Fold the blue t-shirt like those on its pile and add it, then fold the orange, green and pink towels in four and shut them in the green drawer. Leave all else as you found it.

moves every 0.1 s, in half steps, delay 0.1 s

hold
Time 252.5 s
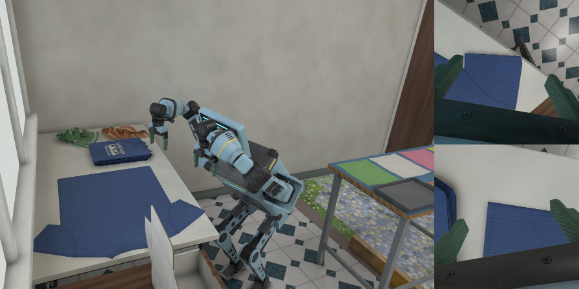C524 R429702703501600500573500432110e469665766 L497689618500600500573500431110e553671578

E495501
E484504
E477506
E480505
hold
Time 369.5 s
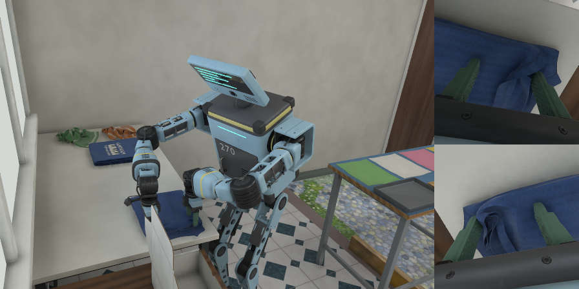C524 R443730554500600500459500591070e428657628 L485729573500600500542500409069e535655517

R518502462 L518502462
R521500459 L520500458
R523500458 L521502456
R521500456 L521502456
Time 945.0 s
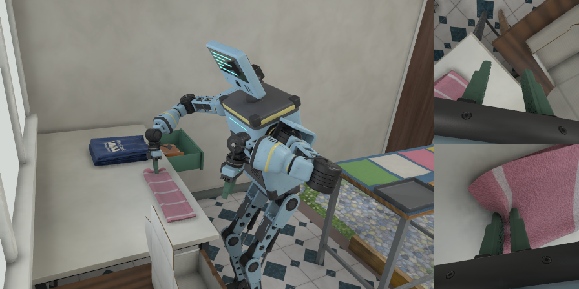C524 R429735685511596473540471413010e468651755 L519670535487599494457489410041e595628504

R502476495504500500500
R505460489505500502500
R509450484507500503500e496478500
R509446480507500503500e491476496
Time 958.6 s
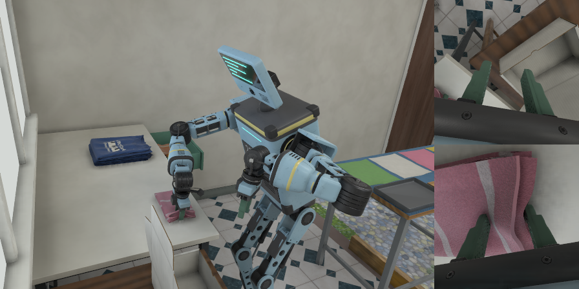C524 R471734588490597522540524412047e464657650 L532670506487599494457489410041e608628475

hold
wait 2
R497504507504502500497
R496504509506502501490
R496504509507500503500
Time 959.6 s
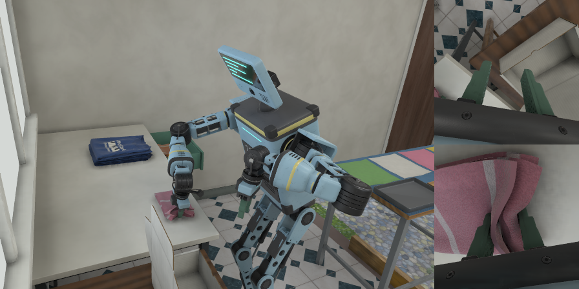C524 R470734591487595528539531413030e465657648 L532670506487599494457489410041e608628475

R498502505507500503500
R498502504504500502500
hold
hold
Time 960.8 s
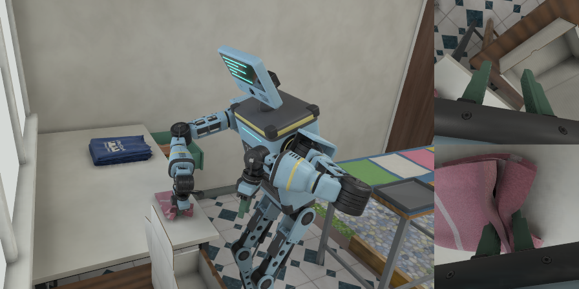C524 R469733591484593533538537415015e466657646 L532670506487599494457489410041e608628475

R501506503501500498492
hold
hold
R501506503500500500493
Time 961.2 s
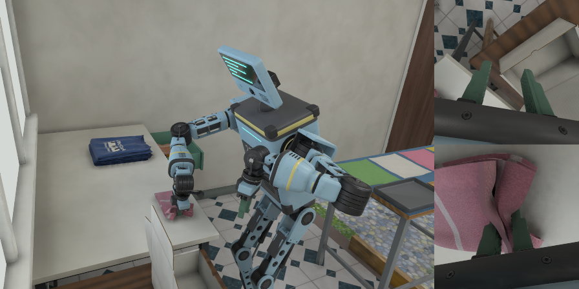C524 R469733591485593533538537415014e466657646 L532670506487599494457489410041e608628475

R501506503500500500493
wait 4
R500496504
R500486504498500499500
R497476507496500498500
R496466509496500498500e489474519
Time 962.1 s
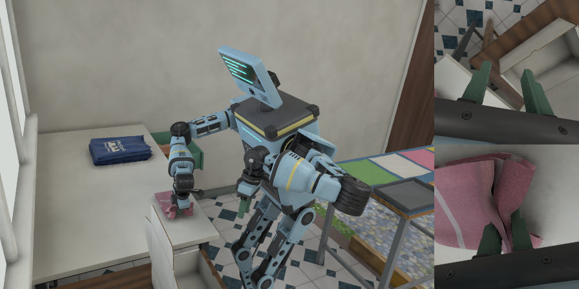C524 R469732592485593533539536415013e465656647 L532671506487599494457489410041e608628475

R494458513496500498500
R494458513497500497500
R493460516497500497500
R493460516496500498500
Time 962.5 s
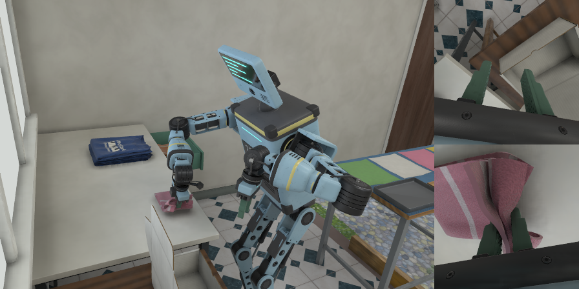C524 R468724594486594530539533414013e463651651 L532670506487599494457489410041e608628475

R492462518496500498500
R491464520496500498500
R493472516496500498500
R495480511
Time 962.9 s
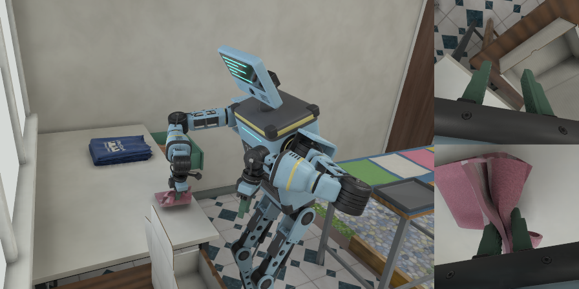C524 R466715598487595527540530413013e460646658 L532670506487599494457489410041e608628475

R498490505
hold
R500500500
hold
R500500500498502499500
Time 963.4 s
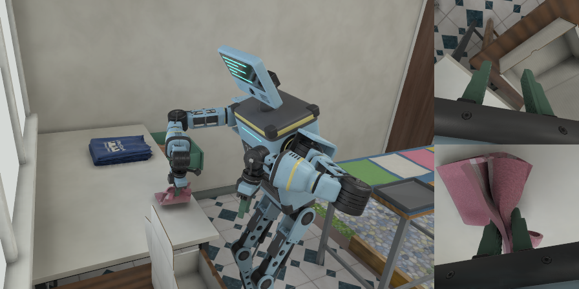C524 R465713600488596527540529413013e460645660 L532670506487599494457489410041e608628475

hold
hold
hold
R497492507
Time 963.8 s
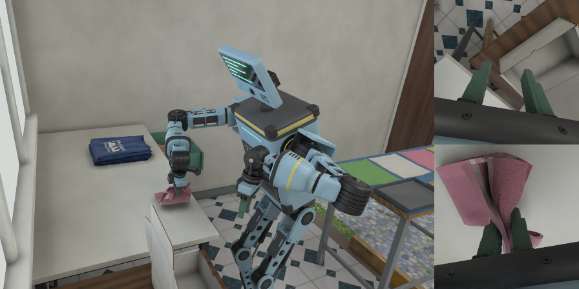C524 R465713600488596526539529413013e460645661 L532670506487599494457489410041e608628475

R493480515498500499500
R487466525
R485458533498500499500e495470540
R484454535496500498500e496466542
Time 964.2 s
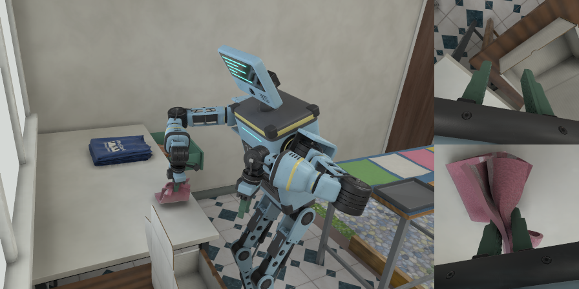C524 R463708604488596526539528412013e459643665 L532670506487599494457489410041e608628475

R485454533
R487454534
R485452533498500499500
R486452535496498498500
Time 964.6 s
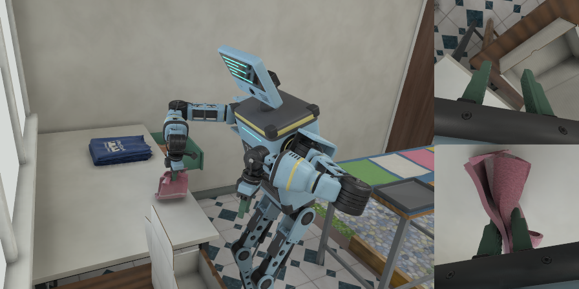C524 R460698611489596524540526412013e459637674 L532671506487599494457489410041e608628475

R484452535496496498500
R484454535498494499500
R484456535500494500500
R486454535501494498500
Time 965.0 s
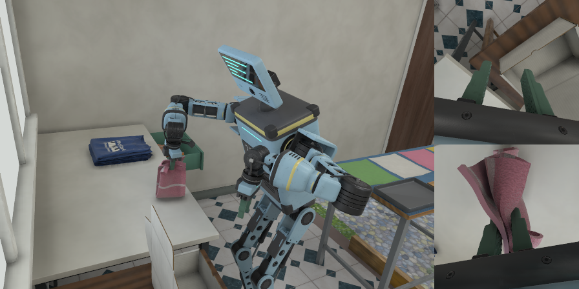C524 R457688619489597522543525413013e460632683 L532670506487599494457489410041e608628475

R490452533499492497500
R497448527498488499500e510466531
R505446522498484499500e513452530
R511444518500478500500e513452524
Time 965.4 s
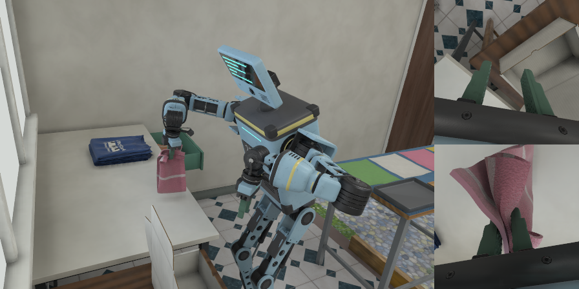C524 R455677625488597520549524416013e461627691 L532670506487599494457489410041e608628475

R513444515500470500500e512464521
R513444515500468500500e516458523
R513446515501470498500e516460523
R512454512500474500500e513472515
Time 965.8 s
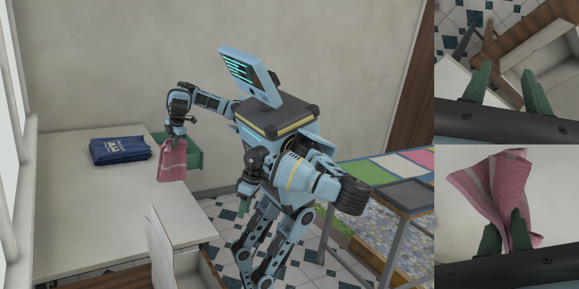C524 R458665629484597517565523427013e464617696 L532670506487599494457489410041e608628475

R509472509500480500500e508486510
R503480503500490500500e505490504
hold
R500502500503498499500
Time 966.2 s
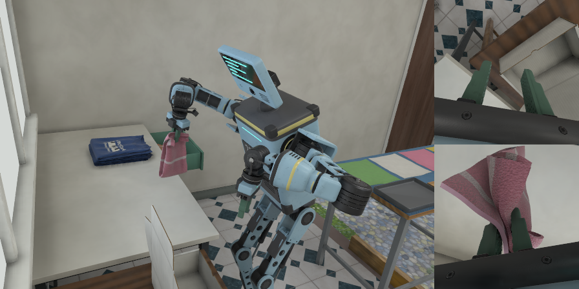C524 R459659630483597516572523435013e467613699 L532671506487599494457489410041e608628475

hold
R500500500500498500500
R500500500
hold
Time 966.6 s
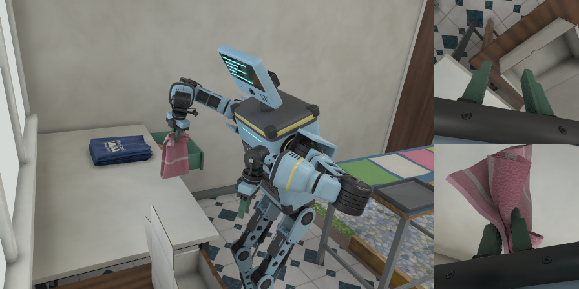C524 R459659630483597516572523435013e466613699 L532670506487599494457489410041e608628475

hold
hold
B500498499
B501495497
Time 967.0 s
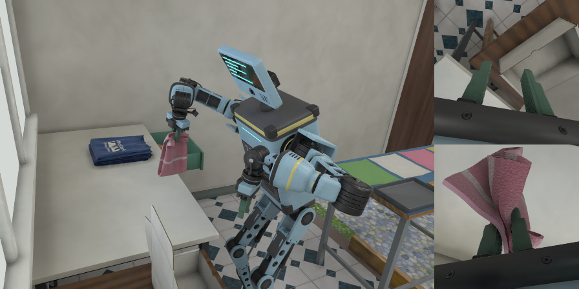C524 R459659630483597516572523435013e467613699 L532670506487599494457489410041e608628475

B501492496
B502489495
B502486493
B503484491
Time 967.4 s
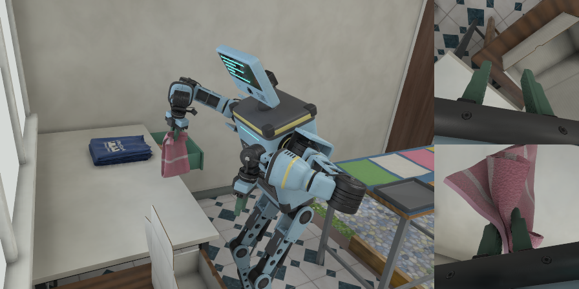C524 R457659635483597516571523434013e466613703 L529671510487599495456489411041e605628478

B503481490
B503479489
R499500502500498500500 B504476488
B504474486
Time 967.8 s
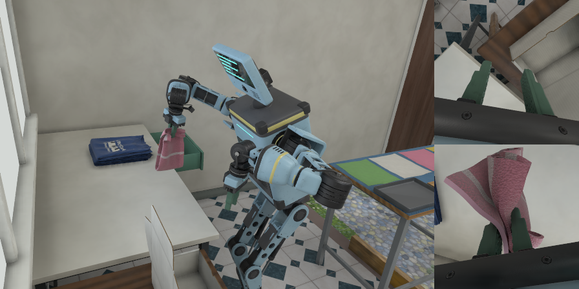C524 R453659646483597517570523432013e464613713 L520671519487599495453489412041e596628483

R500500500 B504472485
B505470484
B505468483
B505466482
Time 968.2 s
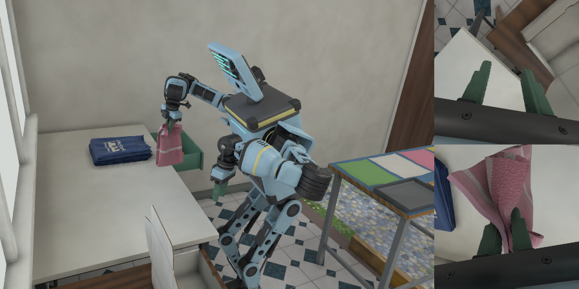C524 R448659662484597517567523429013e461613728 L509670532487599496449489414041e584628493

B505465482
B506464481
B506462480
R500500500500502500500 B506461480
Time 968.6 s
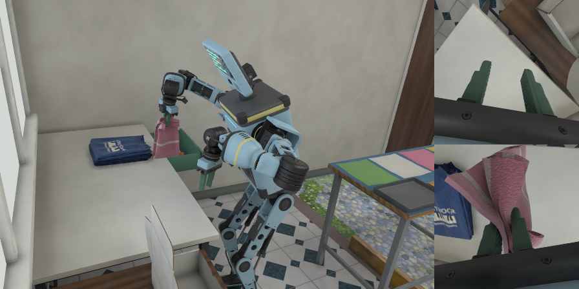C524 R442659682485597518563523426013e459613747 L496670549486599496445489417041e568628506

R499500502 B506461480
B506460479
B505460479
B505460479
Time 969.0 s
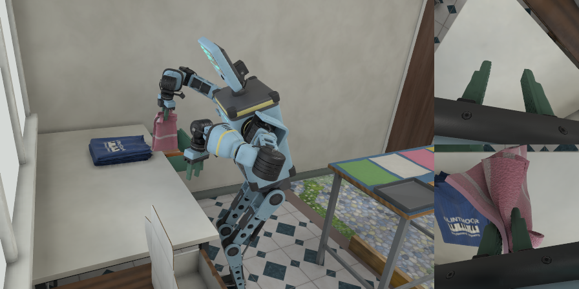C524 R437659705486597519558523422013e458613768 L483671569486599497440489421041e552628521

B506460479
B506460479
B506460479
B506461479
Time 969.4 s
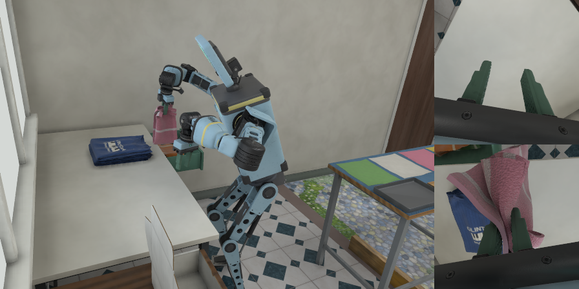C524 R433659729488597520553523419013e459613791 L470671590486599498435489425041e537628538

B506462480
B506463481
B505464482
B505466482
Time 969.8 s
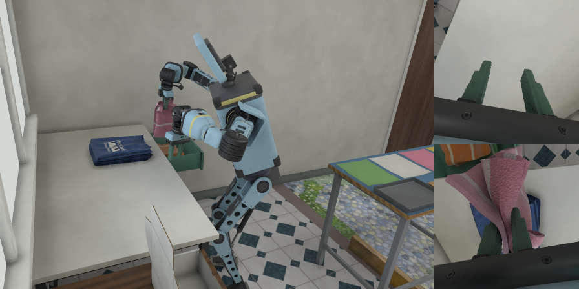C524 R431659751489597520548523416013e460613812 L460670611486599499430489429041e523628555

B505468483
B505470484
B504471485
B504473486
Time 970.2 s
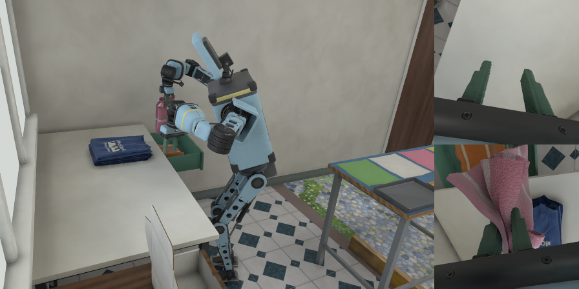C524 R431659770490597521544523413013e463613829 L452670628486599500427489433041e512628570

B504476487
B503479488
B503481490
B503483492
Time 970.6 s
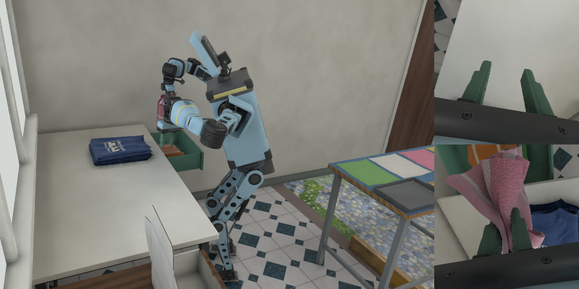C524 R431659785491597521541523412013e465613843 L447670642486599500424489435041e504628581

B502486493
B502489494
B501492495
B501494497
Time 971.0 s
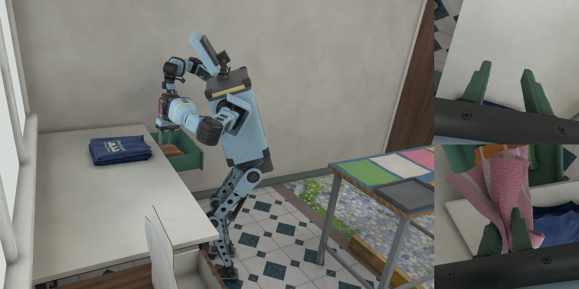C524 R431659792491597521539523411013e467613851 L444670649486599500423489437041e500628588

hold
hold
hold
hold
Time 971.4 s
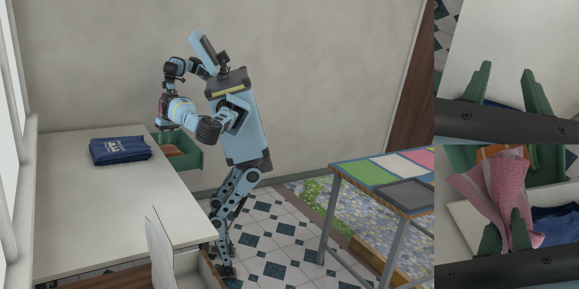C524 R431659794491597522539523411013e467613853 L444670651486599500423489437041e499628590

hold
hold
hold
hold
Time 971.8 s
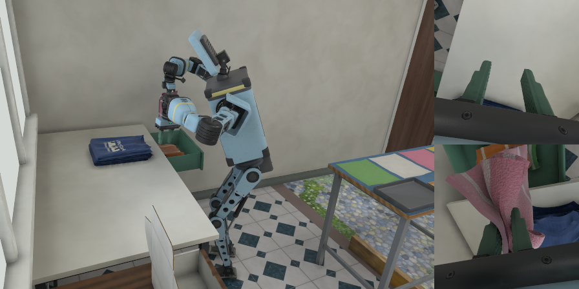C524 R431659794491597522539523411013e467613853 L444670651486599501423489437041e499628590

E500511
E500531
E500550
E500552
